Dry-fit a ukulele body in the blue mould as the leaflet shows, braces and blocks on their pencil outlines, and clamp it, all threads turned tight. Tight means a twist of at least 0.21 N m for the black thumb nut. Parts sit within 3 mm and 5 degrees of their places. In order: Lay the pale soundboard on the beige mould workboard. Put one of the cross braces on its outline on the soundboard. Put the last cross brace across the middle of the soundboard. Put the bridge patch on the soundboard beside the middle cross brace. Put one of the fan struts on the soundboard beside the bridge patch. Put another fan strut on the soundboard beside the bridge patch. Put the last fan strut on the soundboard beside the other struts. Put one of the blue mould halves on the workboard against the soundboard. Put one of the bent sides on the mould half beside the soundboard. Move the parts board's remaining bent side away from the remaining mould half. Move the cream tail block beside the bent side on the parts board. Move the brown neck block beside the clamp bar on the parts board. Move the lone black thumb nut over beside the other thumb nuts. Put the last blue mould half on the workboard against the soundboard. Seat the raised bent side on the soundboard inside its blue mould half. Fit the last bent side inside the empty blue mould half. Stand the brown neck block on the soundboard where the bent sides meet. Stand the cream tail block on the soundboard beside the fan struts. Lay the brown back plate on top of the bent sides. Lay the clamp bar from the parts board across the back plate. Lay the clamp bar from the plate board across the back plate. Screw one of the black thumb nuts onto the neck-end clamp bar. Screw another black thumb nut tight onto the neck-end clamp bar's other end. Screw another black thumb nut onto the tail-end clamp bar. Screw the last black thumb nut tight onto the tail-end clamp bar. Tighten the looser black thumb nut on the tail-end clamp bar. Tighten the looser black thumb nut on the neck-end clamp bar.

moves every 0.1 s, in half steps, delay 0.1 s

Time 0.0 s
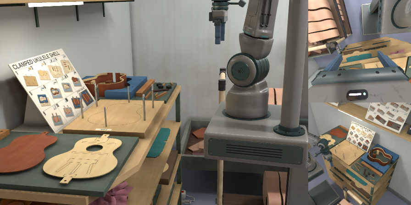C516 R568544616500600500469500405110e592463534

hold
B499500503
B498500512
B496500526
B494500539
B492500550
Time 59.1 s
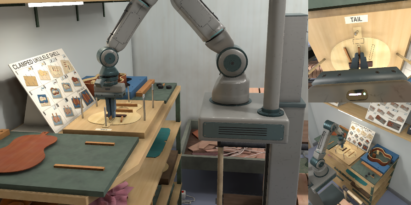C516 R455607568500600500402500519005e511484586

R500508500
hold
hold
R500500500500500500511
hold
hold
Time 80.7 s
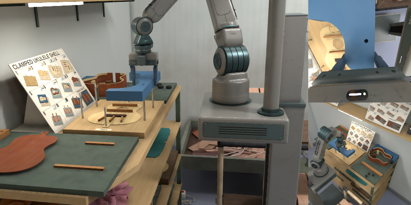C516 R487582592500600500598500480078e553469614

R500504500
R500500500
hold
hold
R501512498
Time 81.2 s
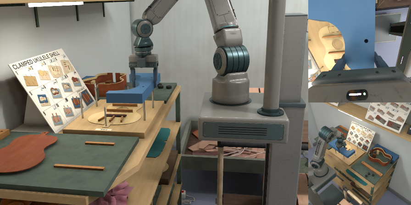C516 R487583592500600500598500480078e552470614

R501528498
R498536499
R500536500
R501538498e469520517
R501540498e467520518
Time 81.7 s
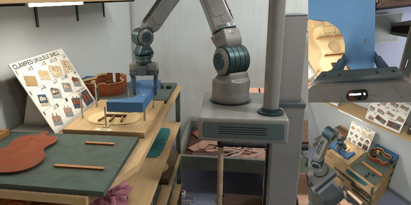C516 R487594592500600500598500480078e544473617

R500538500e468520511
R500538500e469518510
R503536499e470518508
R503534499e472518505
R500524500e478516501
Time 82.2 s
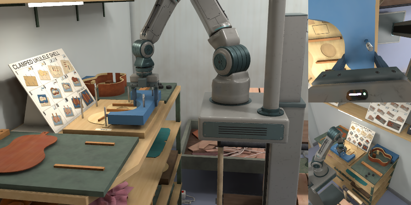C516 R488605592500600500598500480078e535478620

R500514500e488512505
R501504498
hold
hold
hold
R500500500500500500511
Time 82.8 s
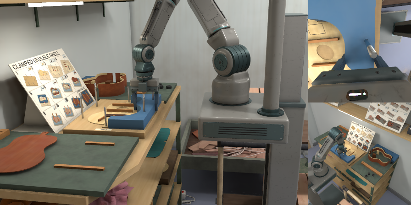C516 R488608592500600500598500480078e533480620

hold
hold
hold
hold
hold
R500480500
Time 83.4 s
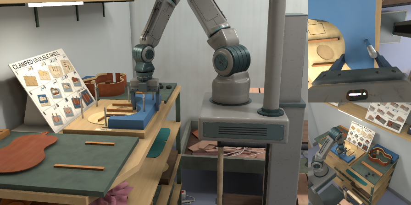C516 R488608592500600500598500480089e533480620

R499458502
R488444509
R473444519500496500500
R448454534500492500500
R426464547500492500460
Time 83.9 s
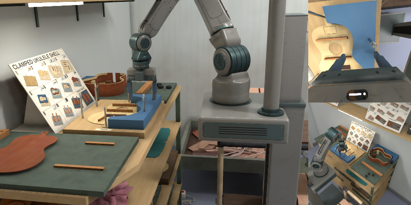C516 R481595596500600500598500483089e541477621

R414468552500490500460
R412468556500490500460
R414468557500490500475e468540539
R420472562500488500500e469542538
R441484577502488501500e482536536
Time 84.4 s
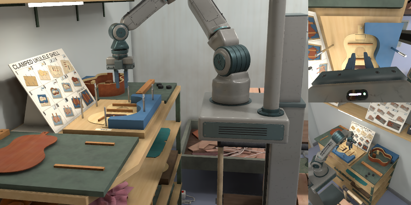C516 R458586612500600500600500493025e533487632

R466496591502488501500
R485504602500488500500
R493510607500488500500
R496512606502486501500
R496512606502486501500
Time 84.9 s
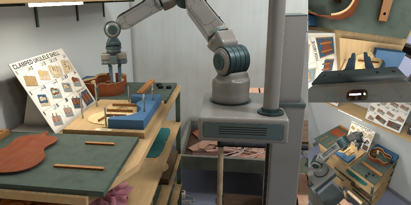C516 R454587639501600500600499505025e534495643

R497512609500488500500e512542544
R498512607500488500500e510546543
R498512607502486501500
R498510607502486501500
R497512609500486500500
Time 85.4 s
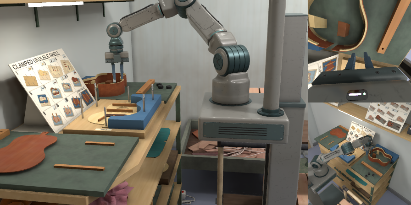C516 R453590669500600500598500518025e536507653

R496512606500488500500
R495512601502488501500
R497510593502488501500
R498508571502492501500
R499506546502494501500
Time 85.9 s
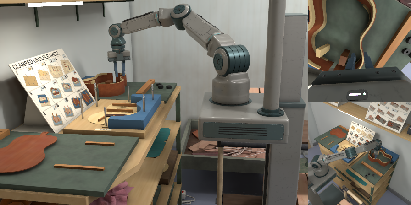C516 R453593695500600500596500528025e531520658

R500502521
hold
hold
hold
R500516500e500512507
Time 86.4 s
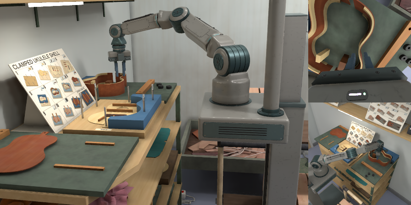C516 R453594698500600501595500530025e530522659

R500530500
R500532500
R498522499
R499512497
hold
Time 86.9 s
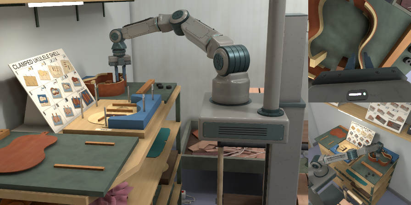C516 R453600698500600501596500530025e530525660

hold
hold
R500500500500500500475
hold
hold
hold
